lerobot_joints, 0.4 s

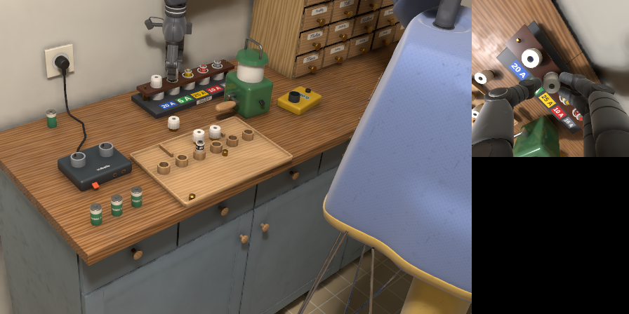R joints 124 19 -135 98 -53 27 -138, 812 -107 957, 0 1 -100, 56 -83 -1, 31, tips 0 -27 177, 15 26 178, -15 26 178. Torso joints 628. Camera -201 1221 1817, 41 -71 -57, -83 -55 9
{"j1.pos": 124.2, "j2.pos": 18.7, "j3.pos": -134.9, "j4.pos": 98.1, "j5.pos": -53.0, "j6.pos": 27.3, "j7.pos": -138.2, "grip.pos": 20, "thumb_x.pos": 0.0, "thumb_y.pos": -27.5, "thumb_z.pos": 176.7, "index_x.pos": 15.2, "index_y.pos": 26.0, "index_z.pos": 178.1, "middle_x.pos": -15.2, "middle_y.pos": 26.2, "middle_z.pos": 177.8, "t1.pos": 627.5}

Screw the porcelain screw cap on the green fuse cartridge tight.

{"j1.pos": 122.0, "j2.pos": 20.2, "j3.pos": -131.0, "j4.pos": 97.4, "j5.pos": -57.5, "j6.pos": 25.6, "j7.pos": -119.9, "grip.pos": 7, "thumb_x.pos": 0.0, "thumb_y.pos": -18.2, "thumb_z.pos": 174.1, "index_x.pos": 15.2, "index_y.pos": 18.9, "index_z.pos": 176.4, "middle_x.pos": -15.2, "middle_y.pos": 19.9, "middle_z.pos": 176.1, "t1.pos": 627.6}
